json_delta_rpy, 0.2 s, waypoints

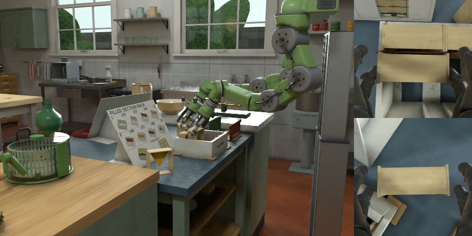R 657 -223 114, 51 24 -83, 42 -91 0, 126, tips 18 -71 147, 18 71 147, -18 71 147, -18 -71 147. L 528 -23 138, 53 -7 -84, -14 -99 0, 125, tips 18 71 147, 18 -71 146, -18 -59 149, -18 60 149. Base. Camera 81 1676 520, 30 -94 -18, -95 -31 0

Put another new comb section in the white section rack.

{"right": {"position": {"x": 0.2, "y": 0.1, "z": -0.1}, "thumb": {"thumb_x": 0.0, "thumb_y": 0.1, "thumb_z": 0.0}, "index": {"index_x": 0.0, "index_y": 0.3, "index_z": -0.1}, "middle": {"middle_x": 0.0, "middle_y": 0.6, "middle_z": -0.3}, "ring": {"ring_x": 0.0, "ring_y": 0.1, "ring_z": 0.1}}, "left": {"position": {"x": 0.7, "y": 0.4, "z": -15.7}, "rotation": {"roll": -0.1, "pitch": -0.1, "yaw": 0.0}, "grip": 1.00, "thumb": {"thumb_x": 0.0, "thumb_y": 0.1, "thumb_z": 0.0}, "index": {"index_x": 0.0, "index_y": -0.2, "index_z": -0.1}, "middle": {"middle_x": 0.0, "middle_y": 20.2, "middle_z": 1.7}, "ring": {"ring_x": 0.0, "ring_y": -20.1, "ring_z": 1.8}}, "base": {"forward": 0.1, "left": -0.1, "turn_left": 0.0}}
